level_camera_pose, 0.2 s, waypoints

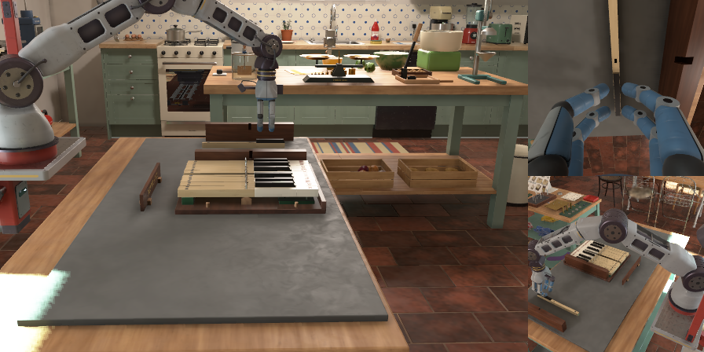R 9 380 1695, 0 100 0, -1 0 100, 16, tips 18 -16 147, 18 16 146, -18 16 147, -18 -16 147. Base. Camera 1286, 0 31 95, 100 -1 0
R502595674500600500499500600016t500500500i500500500m500500500r500500500 B500500500

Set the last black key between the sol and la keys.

R502596674500600500499500600016t500500501i500500501
